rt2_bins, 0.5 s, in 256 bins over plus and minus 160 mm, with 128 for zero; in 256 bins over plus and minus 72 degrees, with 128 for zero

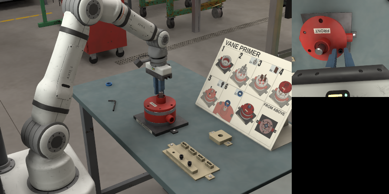R 552 169 954, 0 -1 -100, -11 99 -1, 19. Camera -119 -1048 1632, 40 80 -45, 88 -47 -4

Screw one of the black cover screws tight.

0 128 128 128 128 128 128 255
